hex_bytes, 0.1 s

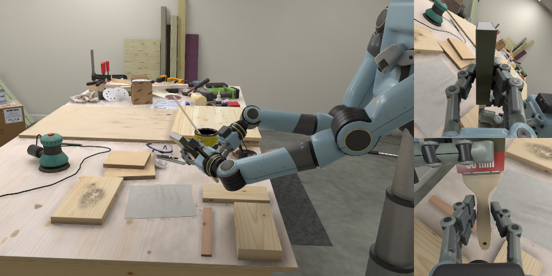R 7 485 1115, -67 58 -47, -56 3 83, 25. L -48 420 1087, -56 2 83, 63 -65 44, 18. Camera 660, 1 33 94, 100 -3 0

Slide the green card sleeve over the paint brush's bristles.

800800800800800800EA87BD8007FF800800800E71
